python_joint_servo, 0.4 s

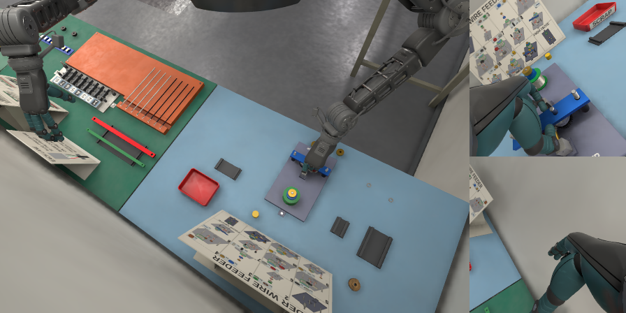R joints -30 59 47 129 66 -80 14, 405 -467 411, 0 0 -100, 100 0 0, 96, tips 15 -12 123, 21 106 124, 4 106 125, -13 107 122. L joints 19 62 -70 110 17 -31 42, 373 224 47, -3 1 -100, -85 52 3, 15, tips 17 -25 107, 17 -67 109, 7 -45 62, -11 -43 56. Torso joints 526. Base. Camera 751 64 974, -40 -12 -91, -6 99 -10
right.servo_j([-0.531, 1.031, 0.821, 2.243, 1.157, -1.389, 0.246])
right.gripper.move(0.096)
right.move_thumb(0.015, -0.012, 0.123)
right.move_index(0.021, 0.106, 0.124)
right.move_middle(0.004, 0.106, 0.125)
right.move_ring(-0.013, 0.107, 0.122)
left.servo_j([0.329, 1.077, -1.217, 1.916, 0.290, -0.537, 0.734])
left.gripper.move(0.015)
left.move_thumb(0.017, -0.025, 0.107)
left.move_index(0.017, -0.067, 0.109)
left.move_middle(0.007, -0.045, 0.062)
left.move_ring(-0.011, -0.043, 0.056)
torso.move(0.526)
base.move(0.000, 0.000, 0.000)

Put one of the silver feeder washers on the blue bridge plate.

left.servo_j([0.442, 1.232, -1.263, 2.003, 0.511, -0.463, 0.553])
left.gripper.move(0.021)
left.move_thumb(0.017, -0.022, 0.106)
left.move_index(0.017, -0.072, 0.108)
left.move_middle(0.007, -0.044, 0.070)
left.move_ring(-0.010, -0.039, 0.064)
